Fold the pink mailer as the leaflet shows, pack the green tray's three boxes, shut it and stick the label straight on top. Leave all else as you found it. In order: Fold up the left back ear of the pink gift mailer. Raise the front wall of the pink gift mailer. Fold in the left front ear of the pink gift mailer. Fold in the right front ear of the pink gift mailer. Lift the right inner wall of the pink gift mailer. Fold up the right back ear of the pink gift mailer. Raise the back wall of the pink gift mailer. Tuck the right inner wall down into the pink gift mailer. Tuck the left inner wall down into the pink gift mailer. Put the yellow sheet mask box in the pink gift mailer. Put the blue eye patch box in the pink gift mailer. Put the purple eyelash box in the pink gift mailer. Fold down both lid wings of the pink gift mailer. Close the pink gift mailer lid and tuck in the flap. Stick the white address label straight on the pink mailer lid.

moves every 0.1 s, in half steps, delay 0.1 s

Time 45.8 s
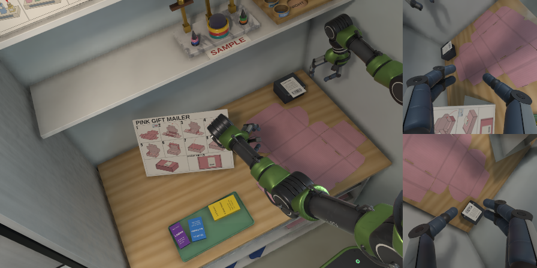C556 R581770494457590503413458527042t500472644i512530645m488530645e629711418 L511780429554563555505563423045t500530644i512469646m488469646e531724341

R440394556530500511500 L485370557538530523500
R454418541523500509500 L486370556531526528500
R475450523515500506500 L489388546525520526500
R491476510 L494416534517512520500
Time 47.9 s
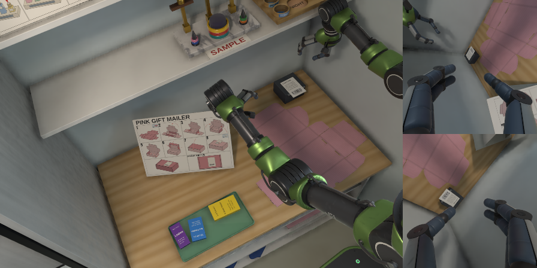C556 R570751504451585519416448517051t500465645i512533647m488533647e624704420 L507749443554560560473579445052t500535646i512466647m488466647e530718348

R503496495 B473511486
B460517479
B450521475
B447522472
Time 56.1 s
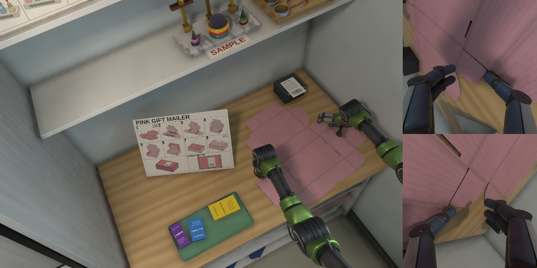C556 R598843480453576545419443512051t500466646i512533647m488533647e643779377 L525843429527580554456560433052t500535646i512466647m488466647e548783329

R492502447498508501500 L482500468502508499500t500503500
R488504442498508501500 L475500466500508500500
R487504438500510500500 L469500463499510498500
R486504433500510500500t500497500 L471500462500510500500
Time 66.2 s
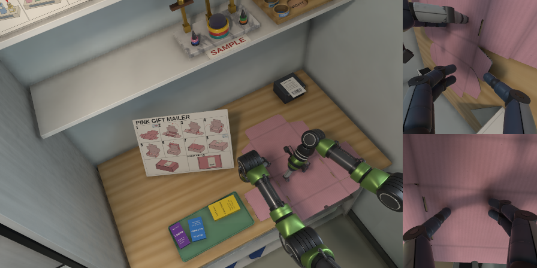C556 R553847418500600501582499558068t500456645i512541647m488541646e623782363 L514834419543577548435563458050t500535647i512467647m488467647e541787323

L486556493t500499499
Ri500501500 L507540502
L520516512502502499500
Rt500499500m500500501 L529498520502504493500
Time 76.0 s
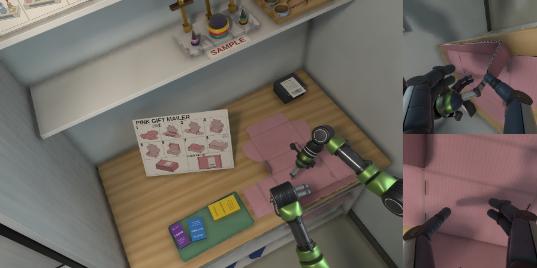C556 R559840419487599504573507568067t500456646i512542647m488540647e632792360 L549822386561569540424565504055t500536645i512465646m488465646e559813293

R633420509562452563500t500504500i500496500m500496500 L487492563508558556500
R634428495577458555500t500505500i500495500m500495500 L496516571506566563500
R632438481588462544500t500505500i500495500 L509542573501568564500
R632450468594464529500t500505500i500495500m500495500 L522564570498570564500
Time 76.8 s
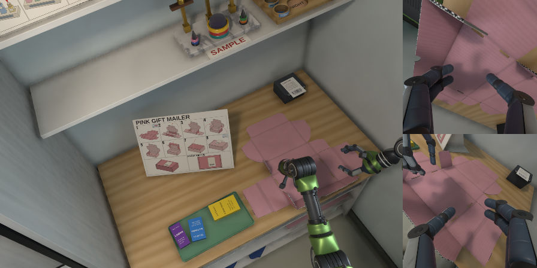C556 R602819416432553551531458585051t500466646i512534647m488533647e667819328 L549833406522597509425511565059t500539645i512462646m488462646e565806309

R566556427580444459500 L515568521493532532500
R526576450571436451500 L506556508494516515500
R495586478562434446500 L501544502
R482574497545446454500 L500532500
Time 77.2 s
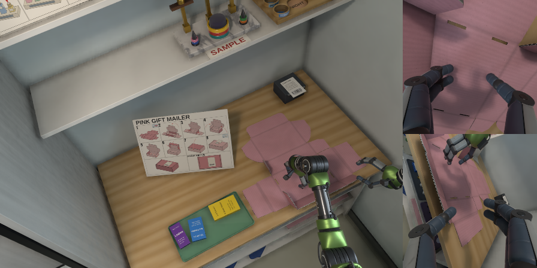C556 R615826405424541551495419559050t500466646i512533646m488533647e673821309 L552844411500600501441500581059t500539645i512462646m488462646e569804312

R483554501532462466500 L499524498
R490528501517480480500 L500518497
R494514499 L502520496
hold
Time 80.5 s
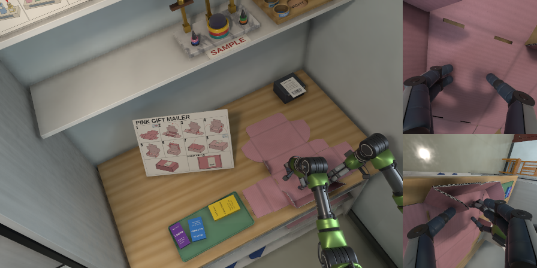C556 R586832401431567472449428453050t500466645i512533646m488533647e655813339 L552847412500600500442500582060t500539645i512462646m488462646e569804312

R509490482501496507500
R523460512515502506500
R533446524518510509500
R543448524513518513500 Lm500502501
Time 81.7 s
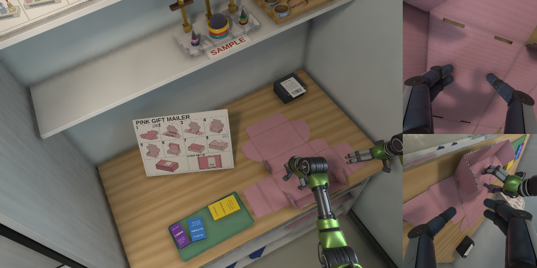C556 R611824421424563513436427477049t500466645i512533646m488533647e664816335 L552847412500600500442500582060t500539646i512462647m488462647e569804312

R559562605513546487500
R547568594518534485500
R533570574512534490500
R517562548503536497500
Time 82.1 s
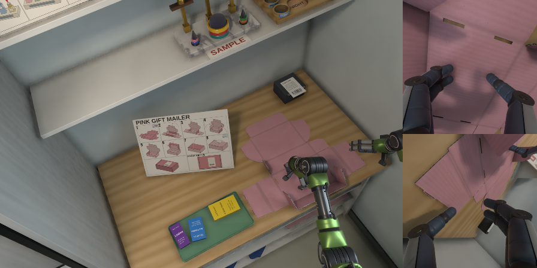C556 R621835438434566536427432493049t500466645i512533646m488533647e665815338 L552847412500600500442500582060t500539646i512462647m488462647e569804312

R505546525497532503500
R501528510494522502500
R498514504494512502500
R498506501497506503500
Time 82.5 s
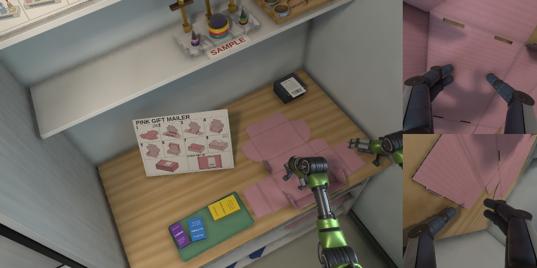C556 R623842443441566546428431506049t500466645i512533646m488533647e665815338 L552847412500600500442500582060t500539646i512462647m488462647e569804312

hold
hold
hold
R493504498
R485508494
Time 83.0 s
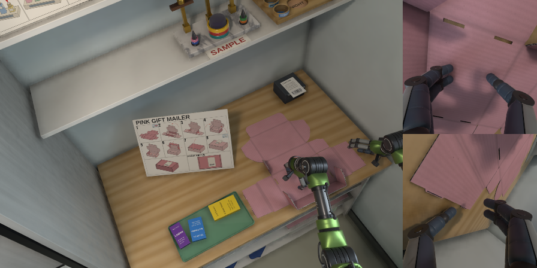C556 R623842443441566546429430508049t500466645i512533646m488533647e665815339 L552847412500600500442500582060t500539646i512462647m488462647e569804312

R480508491
R475506489 Lt500502500
R480500491t500498501
R485496494t500497501
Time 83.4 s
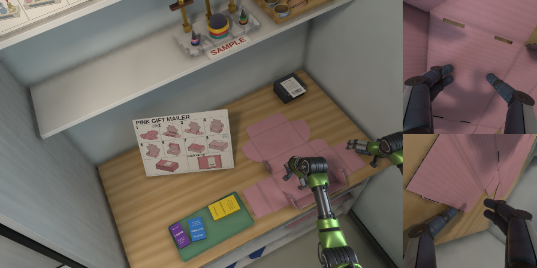C556 R620843442441566547428431508048t500468645i512533646m488533647e664815338 L552847412500600500442500582060t500539646i512462647m488462647e569804312

R491494495
R491490495
R491484495
R489476493
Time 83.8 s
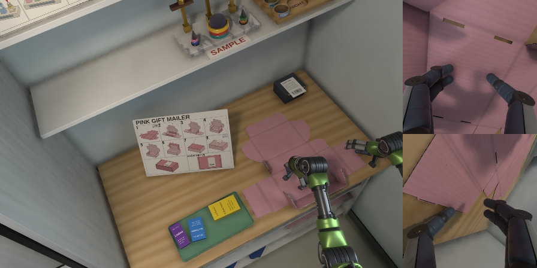C556 R619842442442566547428431508053t500463646i512533646m488533647e664815338 L552847412500600499442501582061t500539645i512462647m488462647e569804312

R488470492t500504500
R481464490t500506500
R472458485t500507499
R463454481t500508499 Li500501500
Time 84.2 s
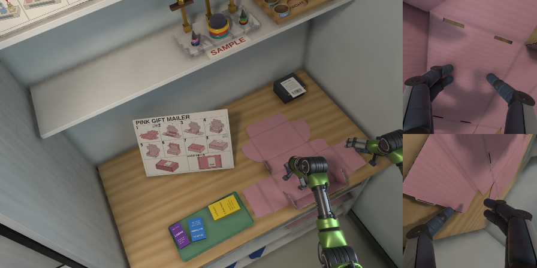C556 R618837442442566547428431508055t500461646i512533646m488533647e663815339 L552847412500600499443501582061t500539645i512462647m488462647e569804312

R465464483t500509499
R469480484t500509499
R478494489t500508499 Lt500501500
Lm500500501
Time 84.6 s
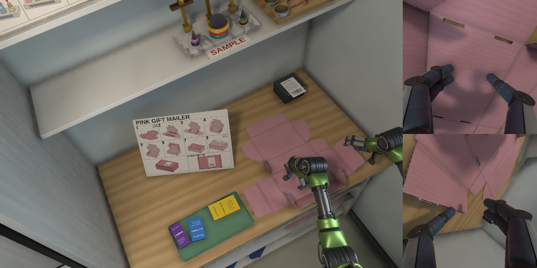C556 R615830440442566547428432508050t500466645i512533646m488533647e661814340 L552847412500600500443500582061t500540645i512462646m488462646e569804312

hold
Rt500501501
Rt500500501 Lt500500501
Rt500499501
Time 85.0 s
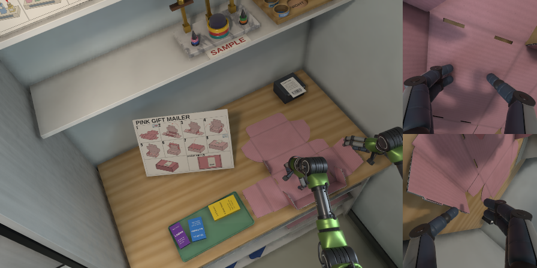C556 R614829439442567547428431508045t500470644i512533646m488533647e661814340 L552847412500600500443500582061t500540645i512462646m488462646e569804312

R492506499t500498501
R500500503t500497501
R512496508t500497501 Li500501501
R531518516t500497501
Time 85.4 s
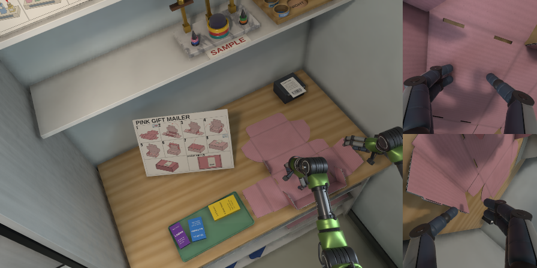C556 R614829439442567547428431508047t500469645i512533646m488533647e661814340 L552847412500600500442500582060t500539646i512462646m488462646e569804312

R546546521 Lt500501500
R545568520 Li500502501
R531572513
R508554504
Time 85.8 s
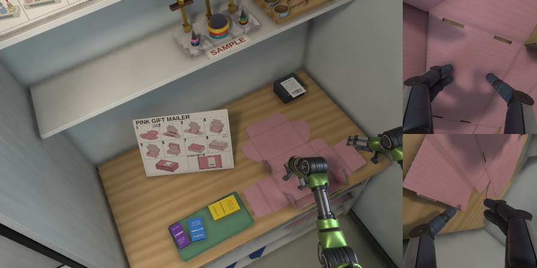C556 R620835442441566546428431508050t500466646i512533646m488533647e663814340 L552847412500600500442500582060t500539646i512461647m488461647e569804312

R488532495 Lm500501501
R474502488495502512500t500500499
R466474484489504525500 Li500502501
R461434481489498527500
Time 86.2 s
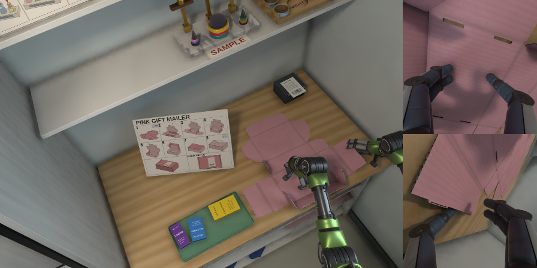C556 R620842442440566546430430509050t500466646i512533646m488533647e664815338 L552847412500600500442500582060t500539646i512462647m488462647e569804312

R452400477492488522500
R440382472494478518500 Lm500501501
R428382466495474522500 Lt500501500
R411398459493474532500
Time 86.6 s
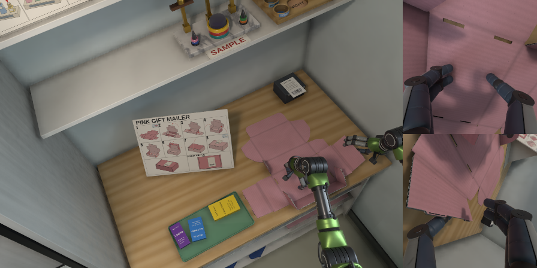C556 R612828438429559540440421510051t500465645i512533646m488533647e663814341 L552847412500600500442500582060t500539646i512462647m488462647e569804312

R401416453489474543500t500502501
R397448451480480558500
R407472457474486563500 Li500503500
R471496490486486527500t500502500
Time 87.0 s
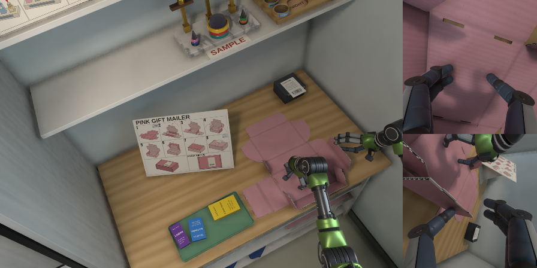C556 R596812431413543525458410507051t500465646i512533646m488533647e661812345 L552847412500600500442500582060t500539645i512462647m488462647e569804312

R546510530507484481500
R596530566524482441500
R604550585528486427500
R576566604518488431500t500500499
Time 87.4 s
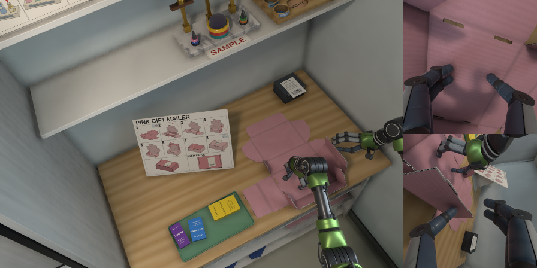C556 R597813433411542517458409505049t500467646i512533646m488533647e661810349 L552847412500600500442500582061t500539645i512462646m488462647e569804312

R540572617504490439500t500499499
R494576612495480460500t500499500
R457578593492466481500
R436580561490460501500
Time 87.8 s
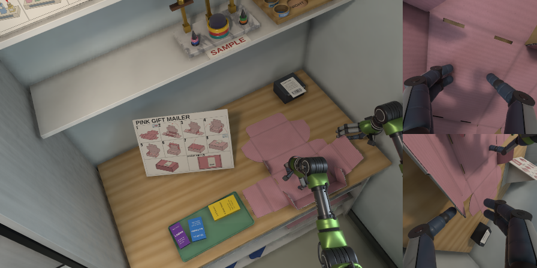C556 R607825451429569513430429495049t500467645i512533646m488533647e657799363 L552847412500600500442500582061t500539645i512462646m488462646e569804312

R432578533486464514500
R446564511486476517500
R467546501489488512500
R486528499493498504500 Li500503501
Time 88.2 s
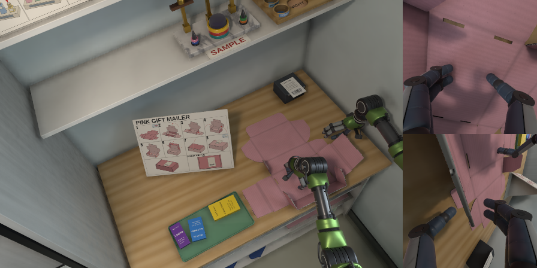C556 R596838458425566492435425486050t500466646i512533646m488533647e651783378 L552847412500600500442500582061t500539645i512462646m488462646e569804312

R496516498
R499510498
Lm500501501
hold
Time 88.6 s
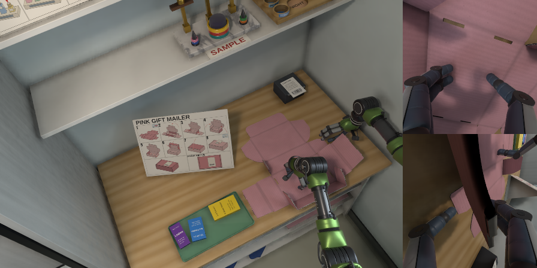C556 R594842458424564489437423487050t500466646i512533646m488533647e650778381 L552847412500600500442500582061t500539645i512462647m488462647e569804312

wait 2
R493504498
R486506493
R480506491 Lt500500501
R477504488
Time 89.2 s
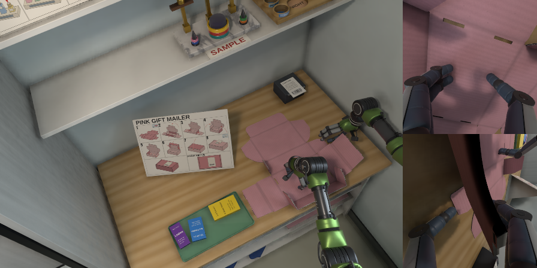C556 R593842458424565489437424488049t500466646i512533646m488533647e650778381 L552847412500600500442500582061t500539645i512462647m488462647e569804312

R481500490t500499500
R485498492
R486494493
R488490492
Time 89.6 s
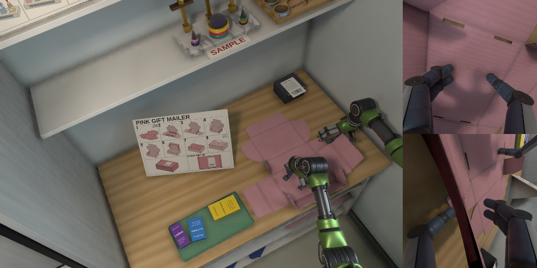C556 R591842457425565490436424487052t500464645i512533646m488533647e649779380 L552847412500600500442500582060t500539646i512462647m488462647e569804312

R488484492 Lt500500499
R488478492t500506500
R485472492t500508499 Li500503500
R481468490t500510499
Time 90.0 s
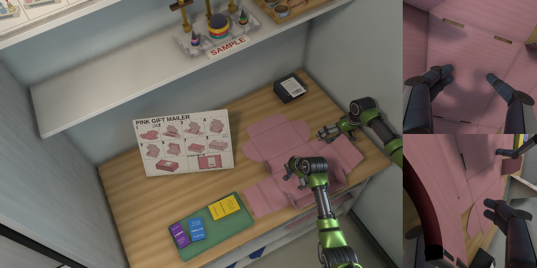C556 R591839457425566490436425487056t500460646i512533646m488533647e648780379 L552847412500600499442500582060t500539645i512462647m488462647e569804312

R476466486t500511499
R473468483t500511499
R473478483t500511499
R474488485 Lt500499501
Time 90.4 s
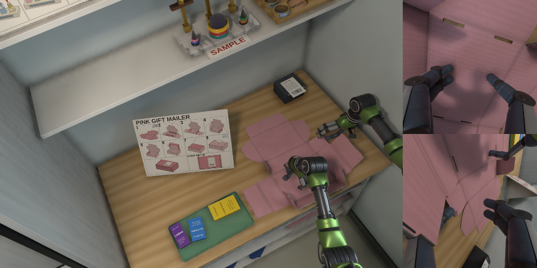C556 R589833457425566490435425487052t500464645i512533646m488533647e648780378 L552847412500600499443501582060t500540645i512462646m488462646e569804312

Rt500505500
Rt500501501
Rt500498502 Lm500500501
Rt500496502
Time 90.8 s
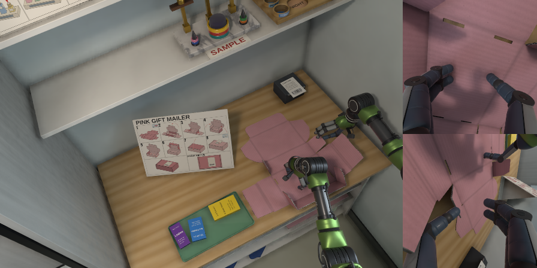C556 R587831455425565489436424487042t500474644i512533646m488533647e647781378 L552847412500600500442500582060t500539646i512462646m488462646e569804312

Rt500494502 Li500502501
Rt500493502
Rt500492502
R496504498t500492502 Lt500499500
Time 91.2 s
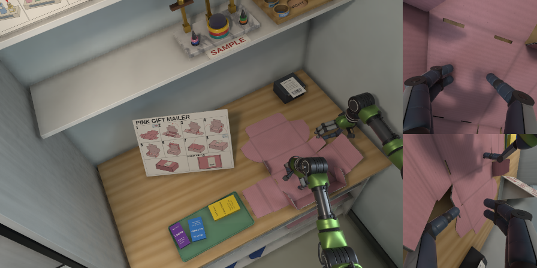C556 R587831455425565489436424487044t500472645i512533646m488533647e647781378 L552847412500600500442500582060t500539646i512462647m488462646e569804312

R505500503t500492501
R516506510
R528524515 Lm500500501
R534542516
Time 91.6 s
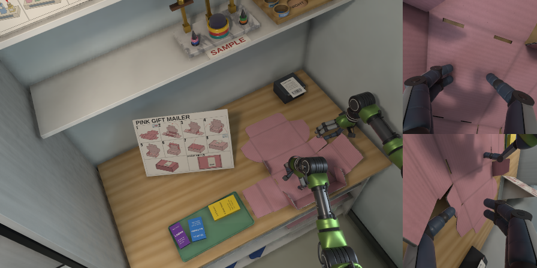C556 R588831456425565489436424487053t500463646i512533646m488533647e647780379 L552847412500600500442500582060t500539646i512462647m488462647e569804312

R530558511t500502500
R515556506t500503499
R496540498500500500500
R481522493503496495500
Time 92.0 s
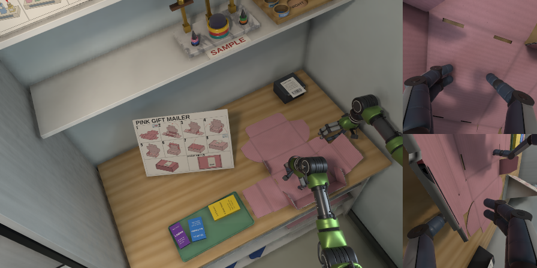C556 R593839458424564489437423488052t500464646i512533646m488533647e649778381 L552847412500600500442500582060t500539646i512462647m488462647e569804312

R474508488508486485500t500501500
R470500486515474474500
R466496481522462464500
R459490482523462462500
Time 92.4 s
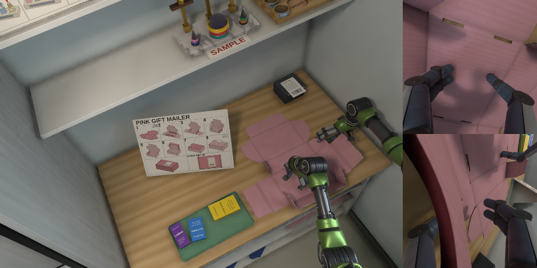C556 R589842457430570486433428480050t500466645i512533646m488533647e646776381 L552847412500600500442500582060t500539646i512462647m488462647e569804312

R456480485517472470500
R453466490507490486500
R450456493498506501500 Lt500500499i500503500
R444456489493516511500
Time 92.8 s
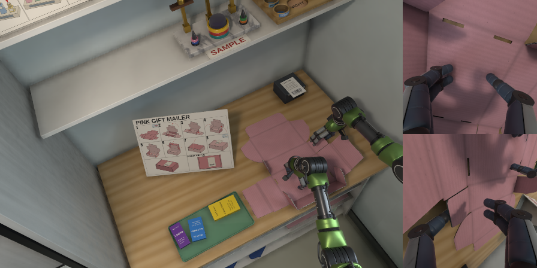C556 R583839454446582483427444461050t500466646i512533646m488533647e637771380 L552847412500600500442500582060t500539646i512462647m488462647e569804312

R436462483492518515500
R431480477492514515500
R429500471493510516500t500502500 Lt500500501
R436522470497508515500
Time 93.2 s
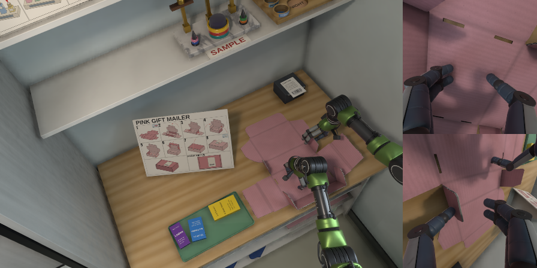C556 R572833452439578485428438470051t500465646i512533646m488533647e634770379 L552847412500600499442501582060t500539645i512462646m488462646e569804312

R444544471503508513500
R464542478510502499500m500499500
R489512493516492479500t500507499i500495499m500494499 Li500502501
R515482506521488459500t500514497i500489498m500489498 Lm500499501
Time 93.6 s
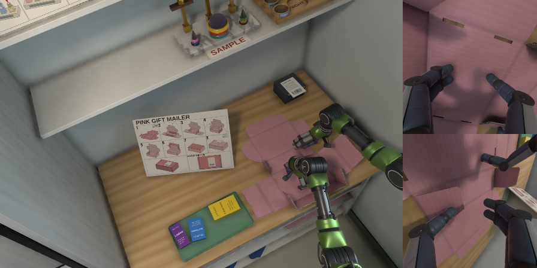C556 R562838447433574488431433473049t500466646i512533646m488533647e631772376 L552847412500600500442500582060t500539645i512462646m488462646e569804312

R534472516522490451500t500523493i500481496m500481496
R542480517520494452500t500522492i500481495m500482495
R545490520519496458500t500521491i500481494m500481494
R544500518517498465500t500516494i500484496m500484495
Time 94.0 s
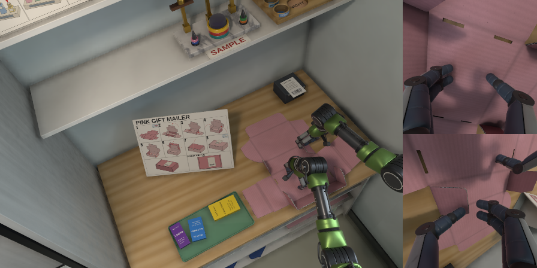C556 R566836450454589495419455462012t500487640i512517643m488516643e626769375 L552847412500600500442500582060t500539645i512462646m488462646e569804312

R542506519517500470500t500508498i500490498m500490498
R542514517514500476500t500500503i500492499m500496500 Lt500501501
R537522513510500481500t500493505i500497500m500500502
R528528508504500486500t500488507i500502502m500505504
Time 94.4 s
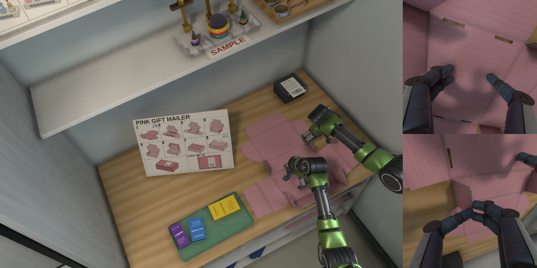C556 R573834453470595504413475457000t500498637i512511643m488508641e624769374 L552847411500600500442500582060t500540646i512463646m488463647e569804312

Rt500487506i500504502m500506504
R504508502t500493503m500504502 Lt500501500
Rt500493503i500506502m500506502
hold
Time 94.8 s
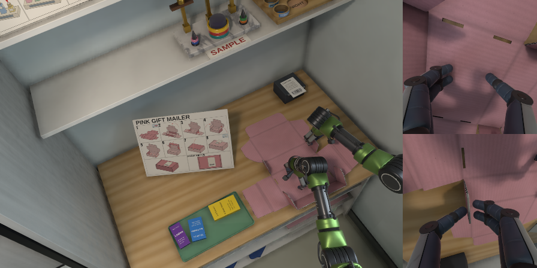C556 R576837454476597505412481457011t500485643i512514645m488514645e624769374 L552847412500600500442500582060t500538646i512461647m488461647e569804312

Ri500503501m500503501 Lt500502500
hold
hold
Lt500502500
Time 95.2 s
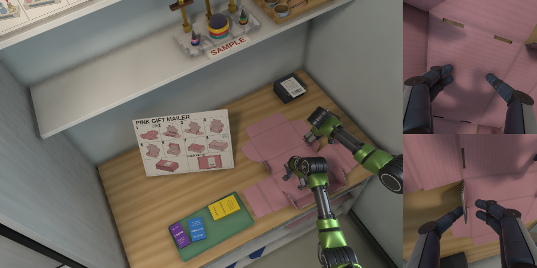C556 R576837454476597506412481457020t500481646i512518646m488518646e624769374 L552847412500600500442500582060t500539646i512462647m488462647e569804312

R502500499
hold
Lt500502500
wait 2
Rt500505500i500496500m500496500
hold
Rt500505500i500496500m500496500
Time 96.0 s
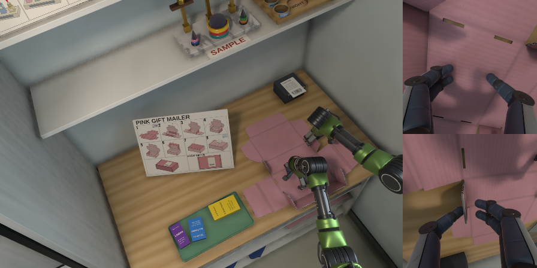C556 R577837454476597506412481457016t500483646i512517646m488516646e624769374 L552847412500600500442500582060t500539645i512462647m488462646e569804312

Rt500506500i500496500m500495500
Rt500506500i500496500 Lt500503500
Rt500506500i500496500m500495500
Rt500506499i500496500m500495500
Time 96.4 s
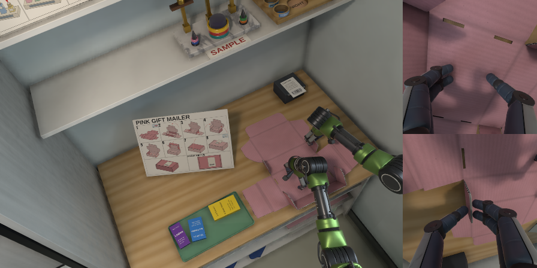C556 R577837454476597506412481457005t500490646i512512646m488511646e624769374 L552847412500600500442500582060t500539645i512462647m488462646e569804312

Ri500496500m500495500
Rt500501500i500495500m500500499 Lt500501500m500498501
Rt500503499i500499499m500498499
Rt500507497i500497498m500495498
Rt500511495i500495497m500492497
R502498496503502500500i500493497
